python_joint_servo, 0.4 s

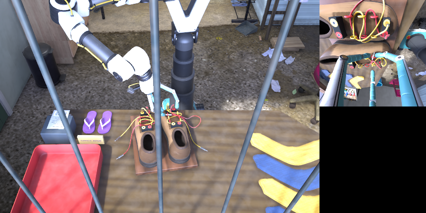R joints 104 65 -122 110 -79 51 67, 461 -185 924, 10 34 -93, -88 47 8, 45, tips 0 -16 200, 13 7 199, -49 29 200. Torso joints 398. Base. Camera 1298 -304 1835, -69 8 -72, 14 99 -2
arm.servo_j([1.815, 1.130, -2.134, 1.927, -1.382, 0.898, 1.170])
arm.gripper.move(0.045)
arm.move_thumb(0.000, -0.016, 0.200)
arm.move_index(0.013, 0.007, 0.199)
arm.move_middle(-0.049, 0.029, 0.200)
torso.move(0.398)
base.move(0.000, 0.000, 0.000)

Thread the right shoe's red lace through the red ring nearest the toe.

arm.servo_j([1.819, 1.122, -2.145, 1.948, -1.434, 0.879, 1.293])
arm.gripper.move(0.048)
arm.move_thumb(0.000, -0.015, 0.200)
arm.move_index(0.014, 0.007, 0.200)
arm.move_middle(-0.052, 0.030, 0.199)
